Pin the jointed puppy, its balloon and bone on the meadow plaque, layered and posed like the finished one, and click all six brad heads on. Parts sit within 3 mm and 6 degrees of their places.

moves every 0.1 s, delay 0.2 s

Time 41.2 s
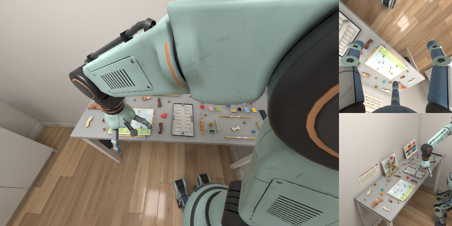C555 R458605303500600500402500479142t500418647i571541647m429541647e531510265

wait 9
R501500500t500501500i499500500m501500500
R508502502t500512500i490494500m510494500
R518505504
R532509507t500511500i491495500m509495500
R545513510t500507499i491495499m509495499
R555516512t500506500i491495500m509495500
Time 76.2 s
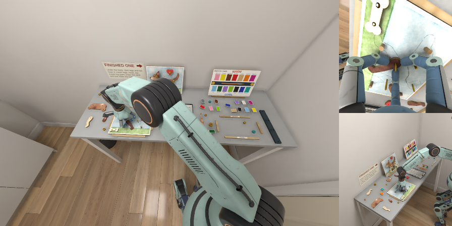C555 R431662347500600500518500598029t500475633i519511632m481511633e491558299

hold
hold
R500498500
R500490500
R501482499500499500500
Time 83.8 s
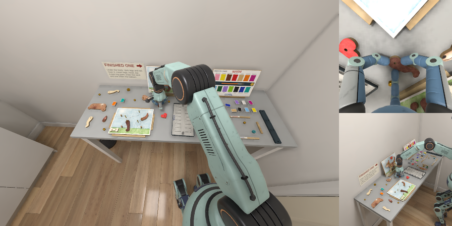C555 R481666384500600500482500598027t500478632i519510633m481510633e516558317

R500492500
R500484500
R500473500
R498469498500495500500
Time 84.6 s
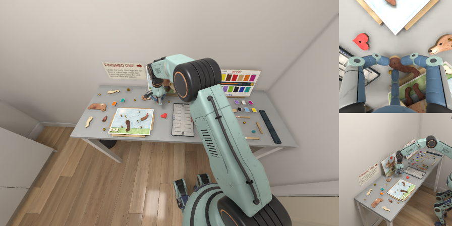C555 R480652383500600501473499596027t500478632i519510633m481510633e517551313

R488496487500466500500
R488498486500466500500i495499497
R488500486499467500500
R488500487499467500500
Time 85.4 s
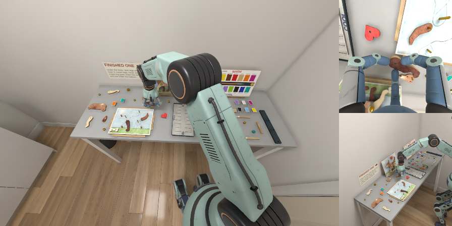C555 R470649372500600500405500531027t500478632i519510633m481510633e514545307

R488500487500467500500
R488500486499467500500
R488500486499466500500m504500499
R488500486500466500500
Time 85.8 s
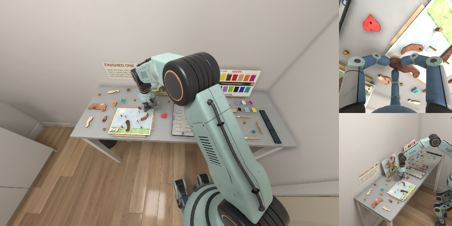C555 R465649366500600500402500480027t500478632i519510633m481510633e511544304

R488500487500466501500
R487500486500466501500
R488500487500466500500m505499498
R488500486500466500500
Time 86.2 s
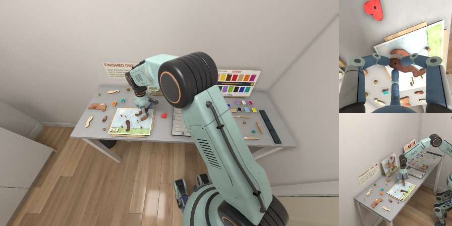C555 R459649359500600500424500435027t500478632i519510633m481510633e509542302

R488500486500466500500
R486501485500469500500
R482502481500472500500
R484505482500481500500i496499498
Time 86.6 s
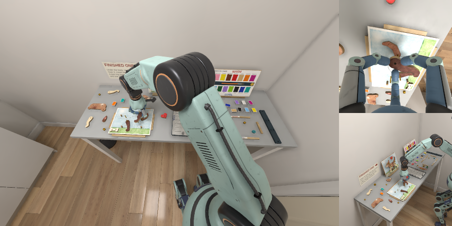C555 R454649353500600500466500406027t500478632i519510633m481510633e507541299

R489510487500491500500
R494511493
hold
hold
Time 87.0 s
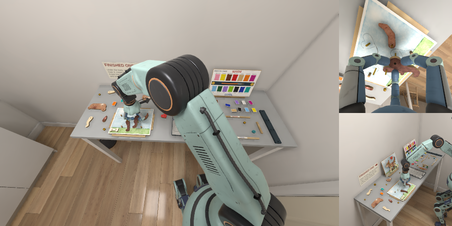C555 R448651346500600500495500400027t500478632i519510633m481510633e503542297

hold
R500503500500501500500
R501505501
R501506501500501500500m505499497
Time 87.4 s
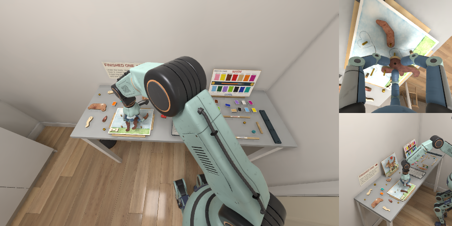C555 R447653346500600500495500400027t500478632i519510633m481510633e502542297

R500504501
R500504500
R500505500
R500506500
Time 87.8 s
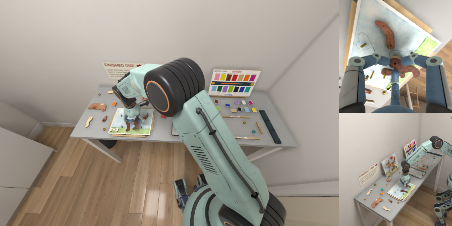C555 R447655346500600500494500400027t500478632i519510633m481510633e502543298

R500508500
R500510500
R500512500
R500511500
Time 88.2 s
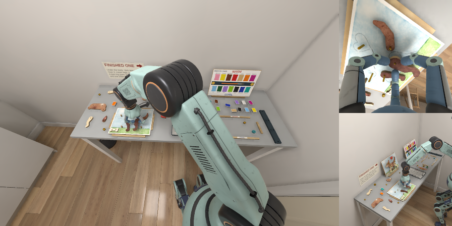C555 R447658346500600500494500400027t500478632i519510633m481510633e501545298

R500509500
R500505500
hold
hold
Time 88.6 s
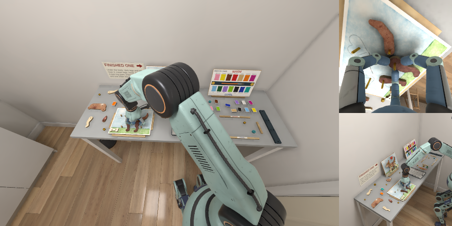C555 R447662346500600500494500400027t500478632i519510633m481510633e500547299

Ri497499499m504499498
Ri499500500m501500500
Rt500499500i501501500m499501500
Rt500496500i503502500m497502500
Rt500495500i504503500m496502500
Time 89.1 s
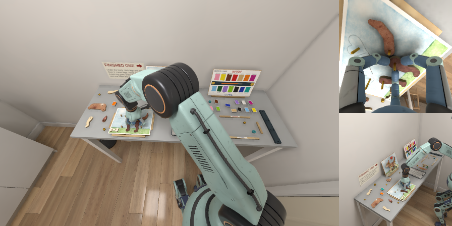C555 R447662346500600500494500400028t500478632i519510633m481510633e500547300

Rm496502500
hold
Rm499501500
hold
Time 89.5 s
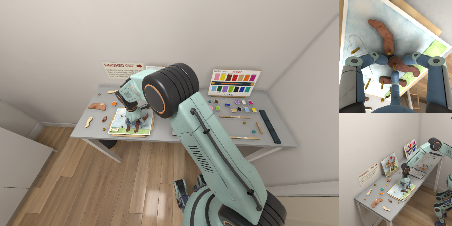C555 R447662346500600500494500400037t500473632i523513633m477513633e500547300

hold
R500498500
R500494500
R500489500
R500482499
R500477499
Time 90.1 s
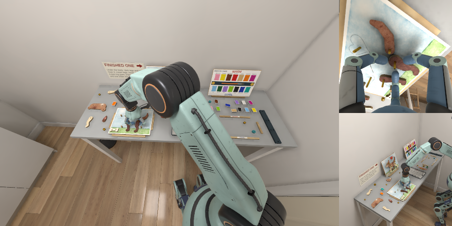C555 R447661346500600500494500400037t500473632i523513633m477513633e501547299

R500478500
R500483501
R500490501
R500497500
